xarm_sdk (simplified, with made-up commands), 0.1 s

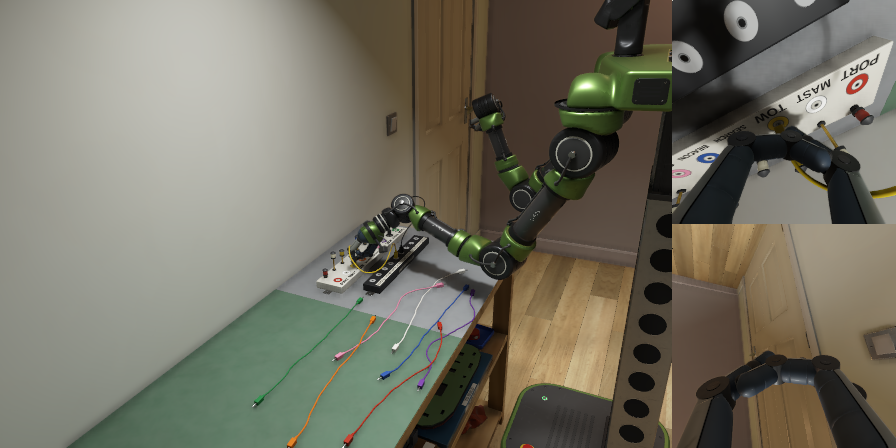R 538 -508 1142, 57 -63 -53, 78 62 9, 0, tips 0 -17 145, 12 -21 97, -12 20 147. L 727 178 853, 49 7 -87, 44 84 31, 0, tips 0 9 146, 12 21 98, -12 -11 144. Base. Camera -52 1500 1624, 50 -78 -39, -85 -52 -7
right.set_servo_cartesian([538.1, -507.7, 1142.3, 170.1, 57.2, 120.2])
right.set_gripper_position(0)
right.move_thumb(0.0, -17.5, 145.2)
right.move_index(11.5, -21.3, 97.0)
right.move_middle(-11.5, 19.7, 146.6)
left.set_servo_cartesian([727.0, 178.1, 853.1, 160.1, 22.8, 144.4])
left.set_gripper_position(0)
left.move_thumb(0.0, 8.9, 145.6)
left.move_index(11.5, 21.2, 97.6)
left.move_middle(-11.5, -10.6, 144.2)
base.move(0.0, 0.0, 0.0)

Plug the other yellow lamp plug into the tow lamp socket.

right.set_servo_cartesian([538.6, -507.5, 1142.2, 170.1, 57.2, 120.3])
right.move_thumb(0.0, -17.4, 144.9)
right.move_index(11.5, -21.2, 97.0)
right.move_middle(-11.5, 19.4, 146.1)
left.set_servo_cartesian([726.7, 178.3, 850.9, 160.2, 22.6, 144.4])
left.move_thumb(0.0, -2.8, 140.7)
left.move_index(11.5, 21.4, 97.8)
left.move_middle(-11.5, 7.8, 135.2)
